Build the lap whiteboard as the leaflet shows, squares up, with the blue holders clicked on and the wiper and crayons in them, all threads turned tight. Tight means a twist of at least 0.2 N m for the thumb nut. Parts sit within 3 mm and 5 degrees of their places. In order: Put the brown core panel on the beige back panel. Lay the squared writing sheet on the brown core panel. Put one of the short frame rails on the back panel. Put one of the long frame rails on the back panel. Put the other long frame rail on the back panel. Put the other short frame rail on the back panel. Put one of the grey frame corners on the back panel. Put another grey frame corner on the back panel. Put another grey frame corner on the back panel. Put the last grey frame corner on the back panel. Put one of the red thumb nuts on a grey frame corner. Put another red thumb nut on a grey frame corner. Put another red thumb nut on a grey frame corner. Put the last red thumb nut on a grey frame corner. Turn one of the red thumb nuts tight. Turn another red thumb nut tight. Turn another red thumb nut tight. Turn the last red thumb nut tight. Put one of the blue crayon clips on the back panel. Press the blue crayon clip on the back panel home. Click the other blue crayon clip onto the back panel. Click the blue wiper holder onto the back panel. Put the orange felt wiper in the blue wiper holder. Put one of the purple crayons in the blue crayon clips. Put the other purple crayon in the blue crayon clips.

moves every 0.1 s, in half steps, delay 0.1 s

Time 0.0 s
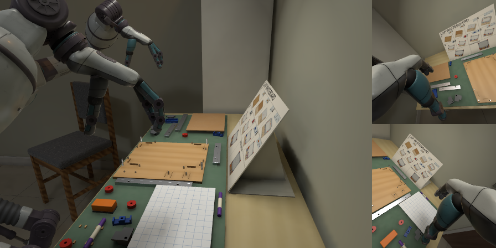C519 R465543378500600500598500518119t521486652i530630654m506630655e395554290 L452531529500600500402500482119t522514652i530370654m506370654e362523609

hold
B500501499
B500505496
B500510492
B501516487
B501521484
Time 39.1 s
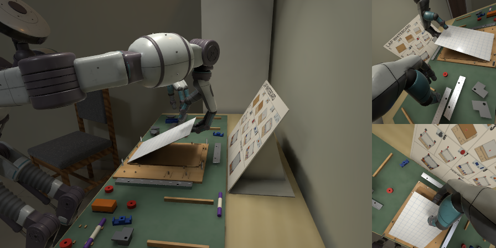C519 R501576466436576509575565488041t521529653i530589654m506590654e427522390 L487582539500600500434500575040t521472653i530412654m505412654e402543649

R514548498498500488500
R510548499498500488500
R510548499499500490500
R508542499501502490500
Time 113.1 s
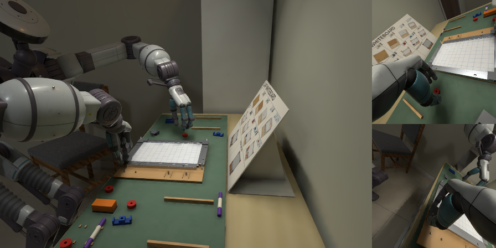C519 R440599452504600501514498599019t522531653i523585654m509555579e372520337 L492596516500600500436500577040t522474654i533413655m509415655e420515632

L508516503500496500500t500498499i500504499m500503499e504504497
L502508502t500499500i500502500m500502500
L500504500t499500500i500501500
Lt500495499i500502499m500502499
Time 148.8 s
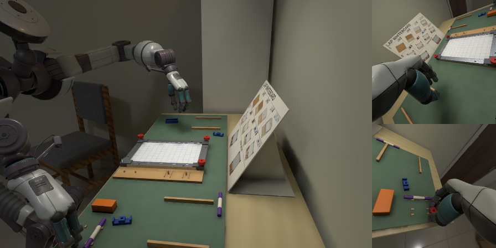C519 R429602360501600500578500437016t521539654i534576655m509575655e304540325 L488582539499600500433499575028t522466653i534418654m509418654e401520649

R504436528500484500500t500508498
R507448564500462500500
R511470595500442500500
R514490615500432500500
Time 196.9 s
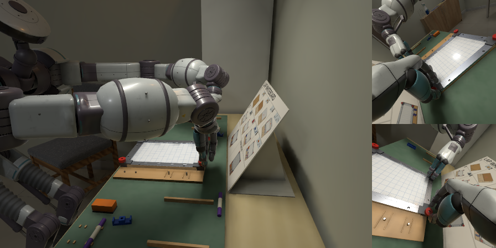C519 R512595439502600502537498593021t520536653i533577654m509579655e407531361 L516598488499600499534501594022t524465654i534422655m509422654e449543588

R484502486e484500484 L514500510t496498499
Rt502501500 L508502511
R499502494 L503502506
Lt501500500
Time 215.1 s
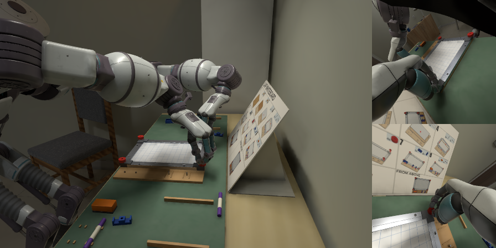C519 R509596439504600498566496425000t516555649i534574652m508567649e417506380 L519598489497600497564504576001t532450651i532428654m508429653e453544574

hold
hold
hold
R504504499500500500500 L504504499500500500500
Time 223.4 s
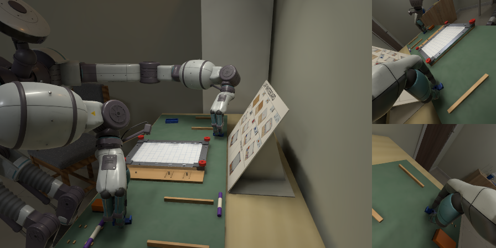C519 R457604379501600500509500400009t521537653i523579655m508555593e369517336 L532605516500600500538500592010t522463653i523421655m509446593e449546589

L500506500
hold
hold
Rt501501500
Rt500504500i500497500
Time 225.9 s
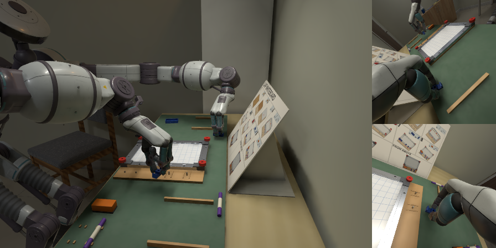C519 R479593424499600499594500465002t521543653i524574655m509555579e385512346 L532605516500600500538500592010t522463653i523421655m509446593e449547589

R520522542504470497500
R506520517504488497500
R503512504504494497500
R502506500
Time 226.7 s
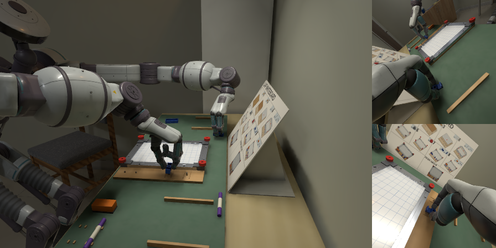C519 R483597432500600501599500485002t521543653i524574655m509556578e387514347 L532605516500600500538500592010t522463653i523421655m509446593e449547589

hold
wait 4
R498504500501502494500
R496508501501506490500
R496516501501504492500
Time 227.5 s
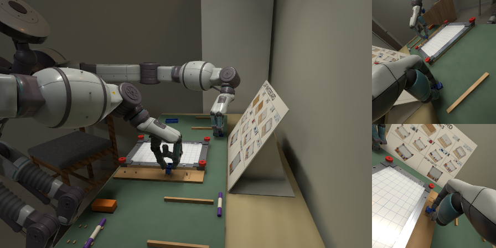C519 R482598432504600501599496484002t521543653i524574655m509556578e386516346 L532605516500600500538500592010t521463653i523421655m509446593e449547589

R498520502499502496500
R500516500
R500508500
hold
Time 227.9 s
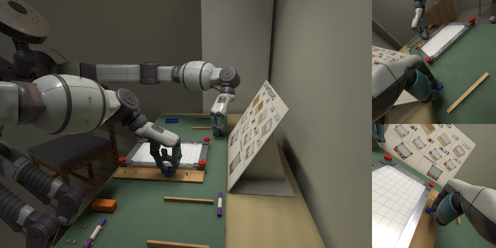C519 R482601432506600501598495483002t521543653i524574655m509556578e387518346 L532606516500600500538500592010t521463653i523421655m509446593e449547589

hold
Rt503517495i503483494m500499502
R500502500t504529489i505471488
R500504500t506536485i507465483
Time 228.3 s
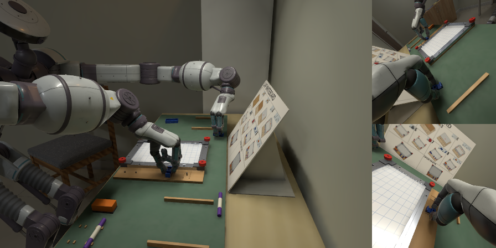C519 R482601432506600501598495483000t521544653i525574655m509556580e387518346 L532605516500600500538500592010t522463653i523421655m509446593e449547589

R500508500500498500500m500500499
R500512502500494500500t504535484i503465482
R500516502500492500500t505535484
R500520500500502500500e507500505
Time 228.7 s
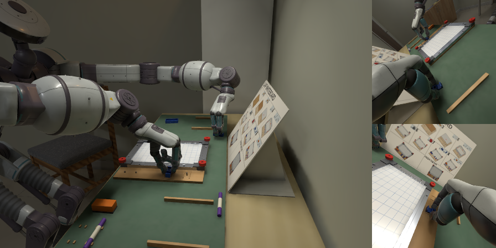C519 R482601432506600501599494485000t521545652i525574655m509556579e386518345 L532605516500600500538500592010t521463653i523421655m509446593e449547589

R502524500500514500500
R502526500500510500500
R502528500500498502500
R502528500500492502500
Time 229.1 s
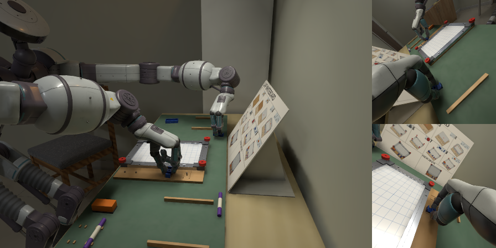C519 R482602432507600501598494481000t520546652i525574655m509555579e387518346 L532605516500600500538500592010t521463653i523421655m509446593e449547589

hold
hold
hold
R502512500
R502500500
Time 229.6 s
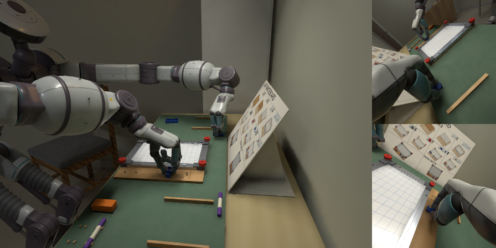C519 R482601432506600501598494482000t520546652i525574655m509555579e387518346 L532605516500600500538500592010t522463653i523421655m509446593e449547589

R502498502
hold
hold
hold
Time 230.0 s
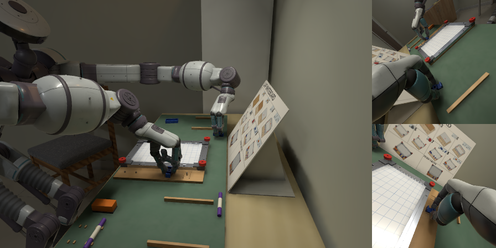C519 R482601432506600501598495482000t521545652i525574655m509555579e387518346 L532605516500600500538500592010t522463653i523421655m509446593e449547589

Rt504527489i504472488
Rt501509497i501490497
Rt500499500i499500500
Ri497501500
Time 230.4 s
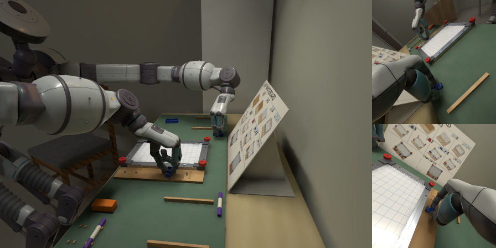C519 R482601432506600501598495482000t522544652i527575655m509555579e387518346 L532605516500600500538500592010t521463653i523421655m509446593e449547589

Rt499500500i499501500
R500502500t500500499
Rt500498499i499502499
R500498500t501497500i500503499
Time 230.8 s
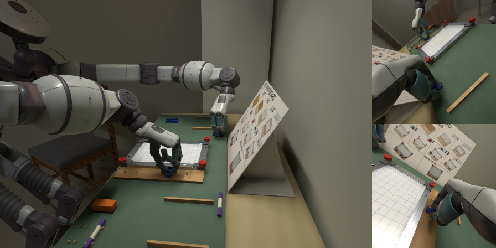C519 R482601432506600501598494483003t520542652i525577655m509555579e387518346 L532605516500600500538500592010t522463653i523421655m509446593e449547589

R500484500t501496500i500504499
R500466500i500502500m500499503e494478501
R500448500t500497501i499500501m500499507
R500440500t500498501m500498509
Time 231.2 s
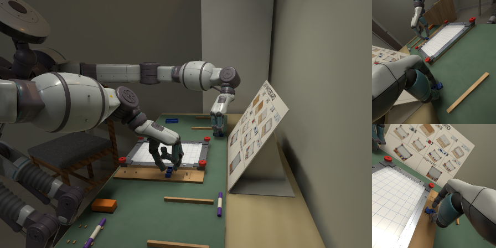C519 R482597432506600501598494483008t521539652i525580654m509555580e386514346 L532606516500600500538500592010t522463653i523421655m509446593e449547589

R498450498i499499500m500499509
R495464497500498502500m500500503
Rm500500503
Rm500500503
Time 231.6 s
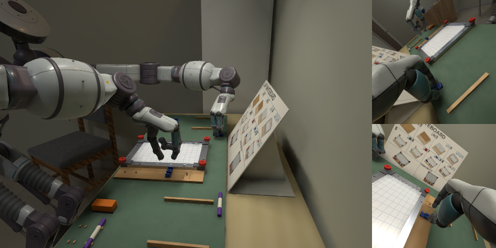C519 R482587432505600501599495484009t521537653i523579655m509554589e383512345 L532605516500600500538500592010t522463653i523421655m509446593e449547589

R500500502500500500500m500500503
Rm500501502
Rt501500500i500501500
Rt518506500i499514501m500499506
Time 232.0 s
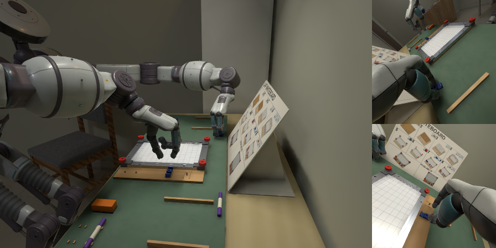C519 R482587432505600501599495484009t521537653i523579655m509554592e383512345 L532605516500600500538500592010t522463653i523421655m509446593e449547589

Rt548527491i498550496m498511536
Rt561550473i506576482m495563562
Rt547566454i513577468m494618540
Rt507569445m500618502
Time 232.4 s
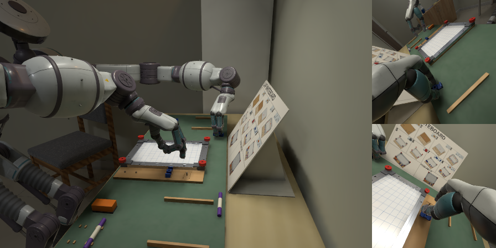C519 R482587432505600501599495484022t577569639i525640647m505584647e383512345 L532605516500600500538500592010t522463653i523421655m509446593e449547589

Rt491546461i510523481
Rt492519482i504504496m503523484
Rt498500500i498491509m500500499
Rt498481513i489453531m499449522
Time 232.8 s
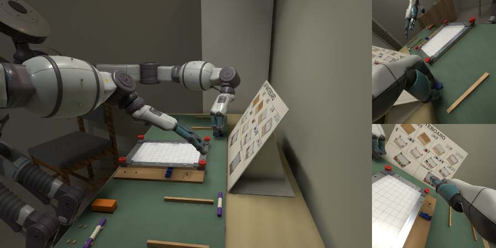C519 R482587432505600501599495484033t579624593i537673624m506682634e383512345 L532605516500600500538500592010t522463653i523421655m509446593e449547589

Rt484465517i489414533m500393503
Rt469451510i494400518m502384459
Rt459448495i499434503m503425444
Rt468463490i500471496
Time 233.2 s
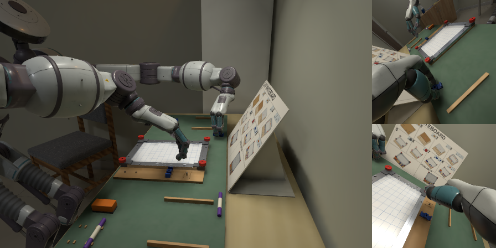C519 R482587432505600501599495484000t556585610i525580658m507564623e383512345 L532605516500600500538500592010t521463653i523421655m509446593e449547589

Ri500494499m501496488
Rt492495495i500498500m501499493
R500502500500500498500t497498498i501493498m500500494
R498506498499500490500i500496499
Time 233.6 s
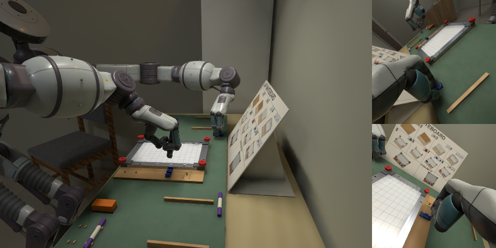C519 R482587432506600501599495484000t531556601i525565655m509554596e383512345 L532605516500600500538500592010t522463653i523421655m509446593e449547589

R494510499495498480500i500495499e488512490
R490518497494498469500e484526484
R488522500493498463500e483534482
R490522499496498470500 Le502494500
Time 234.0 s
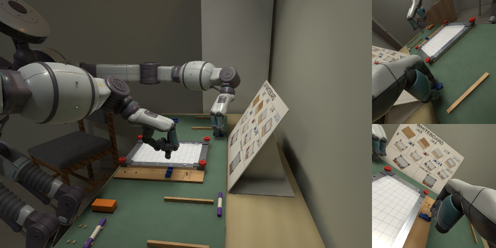C519 R481590432521598498597479485000t530555600i526560653m508554593e380517342 L532605516500600500538500592010t522463653i523421655m509446593e449547589

R496516501498498484500i500499500
R500510500499500492500
Ri500500501
R500504500
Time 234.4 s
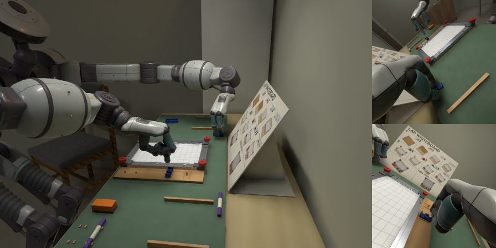C519 R480592432532595496594468486000t530555600i526560654m508554593e380519341 L532605516500600500538500592010t522463653i523421655m509446593e449546589

hold
hold
hold
R504508497
R508516497
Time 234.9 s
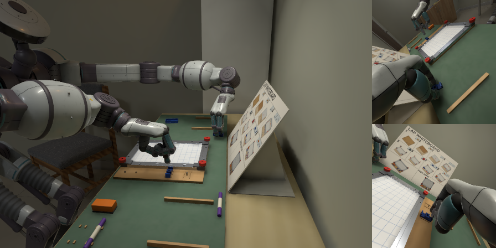C519 R481593431532595496594467486000t530555600i526560654m508554593e380520341 L532605516500600500538500592010t522463653i523421655m509446593e449546589

R506524497
R502526500
R500524500
R500518502
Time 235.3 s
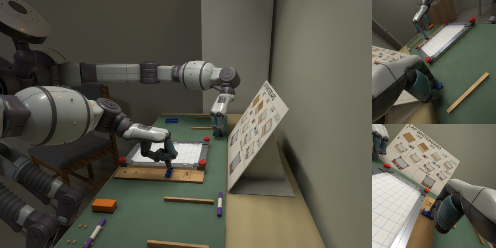C519 R481598431532595496594468486000t530554600i526560654m508554593e381523342 L532605516500600500538500592010t522463653i523421655m509446593e449546589

R500514500
R500514500
R500520500
R500526500
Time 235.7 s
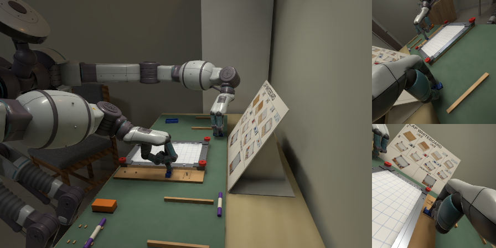C519 R482600431533594496593467486000t530554600i526560654m508554593e382524342 L532605516500600500538500592010t522463653i523421655m509446593e449546589

R500530500
R500534498
R502536498
R502538498
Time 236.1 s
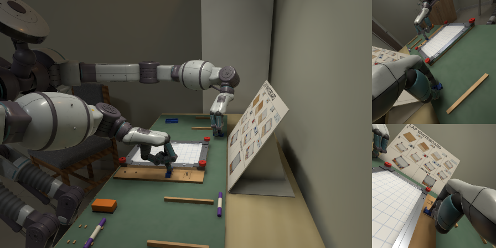C519 R481600431534594496593466486000t530554600i526561654m508554593e381525341 L532605516501600500538500592010t522463653i523421655m509446593e449546589

Re509506505
hold
hold
hold
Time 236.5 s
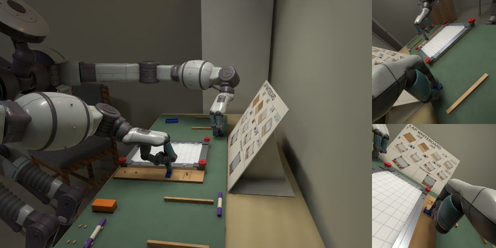C519 R481600431535594496593465486000t530554600i526561654m508554593e382525341 L532605516501600500538500592010t522463653i523421655m509446593e449546589

R502522498
R502508498
R504494499
R502480500i500498499e498482500
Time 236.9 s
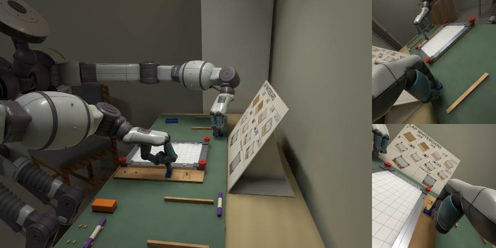C519 R482599431533594496593467486000t530554600i526560654m508554593e381524341 L532606516500600500538500592010t522463653i523421655m509446593e449546589

R500466500i500498499e496474499
R498462500i500499500e492478497
R500474500i500501500e496486501
Rt500501500
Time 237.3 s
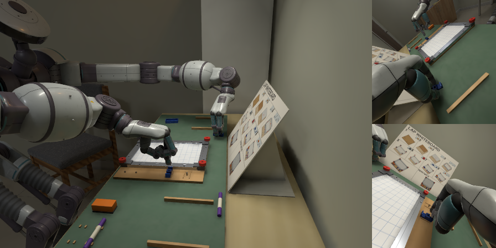C519 R481593431532595496594467486000t530554600i526559653m508554593e380520341 L532605516500600500538500592010t522463653i523421655m509446593e449546589

hold
R500500500
R500502500
R500514500
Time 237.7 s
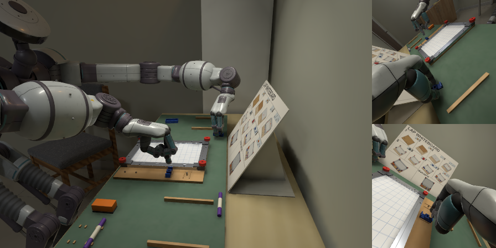C519 R482593431532595496594468486000t530554600i526560654m508554593e380520341 L532605516500600500538500592010t522463653i523421655m509446593e449546589

R500530500
R500534500
R500530500
R500522500e504508501
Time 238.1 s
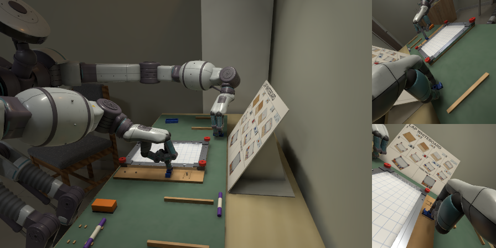C519 R482599431532595496594468486000t530554600i526559653m508554593e381524342 L532605516500600500538500592010t522463653i523421655m509446593e449546589

R498522500e504506501
R498526500i500501501e507508503
R500536498
R500542498
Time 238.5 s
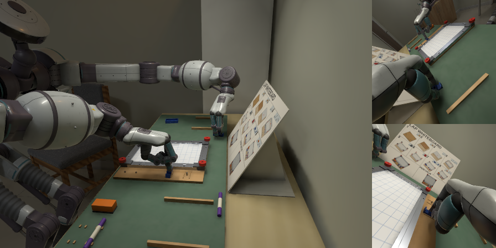C519 R481600431534594496593466486000t530555600i526562654m508554593e382524342 L532605516500600500538500592010t522463653i523421655m509446593e449546589

R502550498i500498499
R502554498i499500500
R504556497
Ri500499500
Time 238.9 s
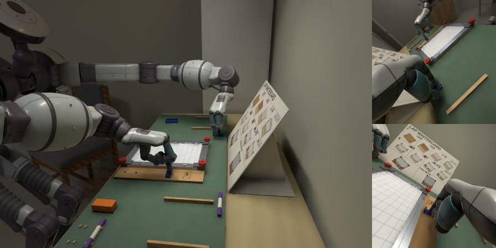C519 R481600432536593496592464486000t530555600i525564655m508554593e382526341 L531604516501600500538500592010t522463653i523421655m509446593e449546589

Ri501496499
Ri501494498
Ri501493498
R506552497i501493498
R506534497i501492497
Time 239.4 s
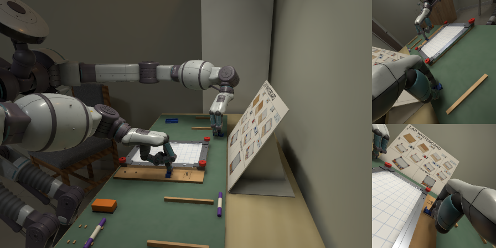C519 R481600432536593496592464486000t530555600i525562654m508554593e382526341 L531605516501600500538500592010t522463653i523421655m509446593e449546589

R506514497e502492502
R506498497i501492497e500484502
R502482500i501492497e498476500
R498468500i501492497
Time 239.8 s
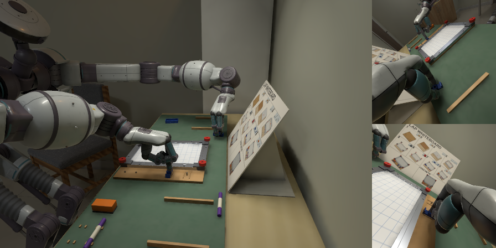C519 R482599431533594496593467486000t530555600i526556652m508554593e381523342 L533606516500600500538500592010t522463653i523421655m509446593e449546589

R498460500i500498499
R498472500i500501501
Ri500502501
hold
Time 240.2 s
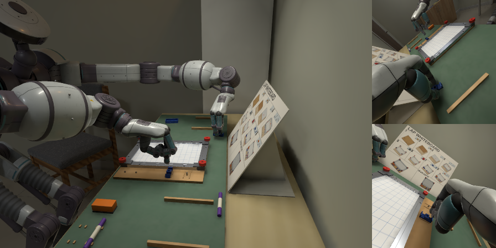C519 R481593431532595496594467486000t530555600i526557653m508554593e380521341 L532605516500600500538500592010t522463653i523421655m509446593e449546589

Ri500501500
R500498498500498500500i499501500
R493482493500492500500
R483470482500482500500i500501500
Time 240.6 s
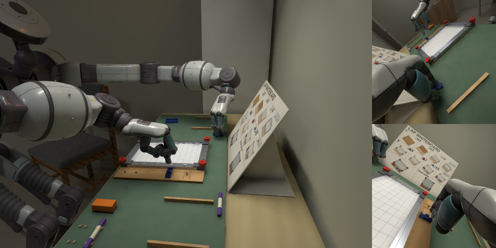C519 R481592431532595497594467488000t530554600i526559653m508554593e378520340 L532605516500600500538500592010t522463653i523421655m509446593e449546589

R465472465500462500500e398496452
R450484446500446500500
R451490450502448500500
R465496465504462499500i499501500e404530465
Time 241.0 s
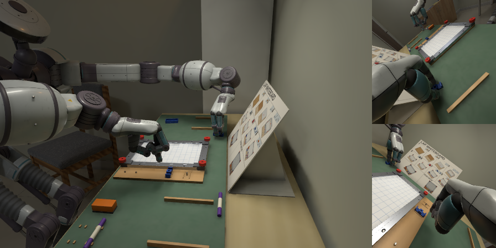C519 R472587423532594505593467517000t529554600i526559653m508554593e355521330 L532605516500600500538500592010t522463653i523421655m509446593e449546589

R486498484502480502500e453522484
R497502494502492502500
R502500502
hold
